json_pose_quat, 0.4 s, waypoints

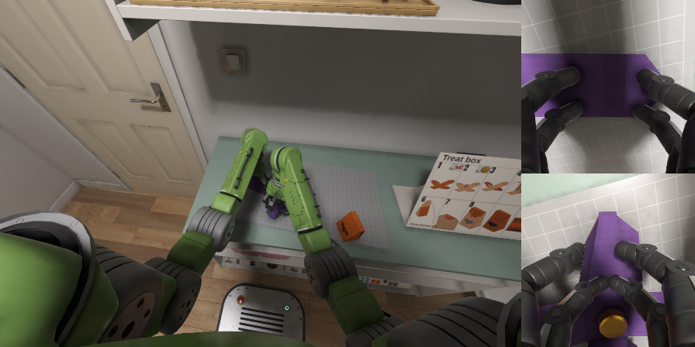R 448 -2 838, -13 4 -99, 28 96 0, 25, tips 18 -27 147, 18 14 147, -18 7 148, -18 -7 148. L 562 99 821, 1 0 -100, 31 95 0, 50, tips 18 33 147, 18 -33 146, -18 -33 147, -18 33 146. Base. Camera 105 11 1523, 58 9 -81, 15 -99 0
{"right": {"position": [0.448, -0.002, 0.838], "rotation": [0.065, -0.141, -0.988, -0.010], "gripper": 0.025, "thumb": [0.018, -0.027, 0.147], "index": [0.018, 0.014, 0.147], "middle": [-0.018, 0.007, 0.148], "ring": [-0.018, -0.007, 0.148]}, "left": {"position": [0.562, 0.099, 0.821], "rotation": [0.003, 0.156, 0.988, -0.002], "gripper": 0.050, "thumb": [0.018, 0.033, 0.147], "index": [0.018, -0.033, 0.146], "middle": [-0.018, -0.033, 0.147], "ring": [-0.018, 0.033, 0.146]}, "base": [0.000, 0.000, 0.000]}

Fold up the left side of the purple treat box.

{"right": {"position": [0.446, -0.001, 0.835], "rotation": [-0.004, -0.142, -0.990, 0.000], "gripper": 0.015, "thumb": [0.018, -0.025, 0.147], "index": [0.018, 0.006, 0.147], "middle": [-0.018, 0.004, 0.147], "ring": [-0.018, -0.004, 0.147]}, "left": {"position": [0.561, 0.100, 0.816], "rotation": [0.002, 0.155, 0.988, 0.000], "index": [0.018, -0.034, 0.147], "middle": [-0.018, -0.034, 0.147], "ring": [-0.018, 0.033, 0.147]}}
